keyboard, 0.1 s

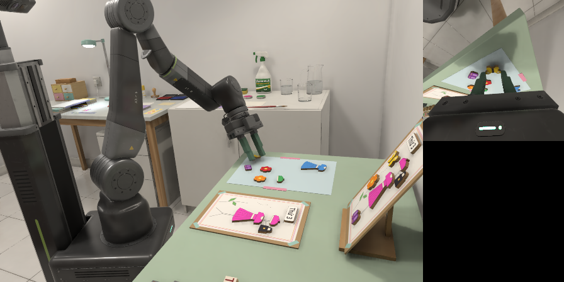R 102 367 884, 31 85 -42, 81 0 59, 33. Base. Camera 391, -3 33 94, 99 10 0

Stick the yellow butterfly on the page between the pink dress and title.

> r5 s15 q1 x2
